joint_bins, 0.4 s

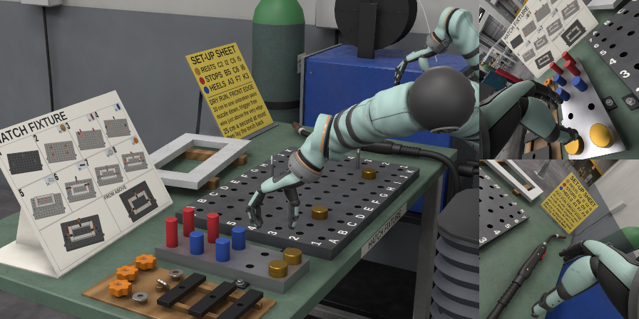R joints 19 59 31 122 112 -137 72, 407 -437 189, 0 0 -100, 100 -8 0, 81, tips 13 -10 103, 18 89 104, 3 90 105. L joints 38 112 -48 133 69 -57 96, 401 404 85, 1 0 -100, -95 -32 0, 48, tips 12 -9 105, 18 -70 106, 3 -70 105. Torso joints 250. Base. Camera -166 1516 623, 48 -82 -32, -86 -50 0

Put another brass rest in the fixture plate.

128 128 128 128 128 128 128 255 128 128 128 128 128 128 128 128 128 104 129 101 120 60 165 155 155 128 128 128 128 128 128 128 128 128 128 128 128 128
